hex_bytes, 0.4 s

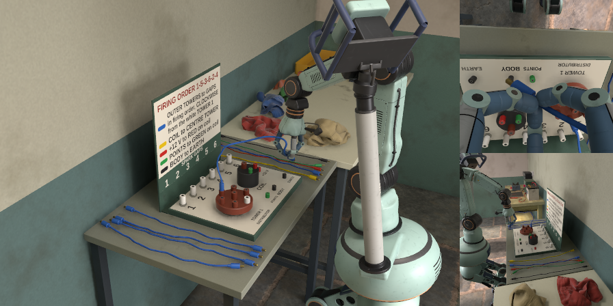R 207 839 1572, -8 99 -7, -82 -11 -56, 2, tips 0 -7 129, 10 3 134, -9 3 134. Base. Camera 1048, 0 47 89, 100 0 0

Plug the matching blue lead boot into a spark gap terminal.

4F485D8506C17D6835FFF800800800800800800800800800800800800
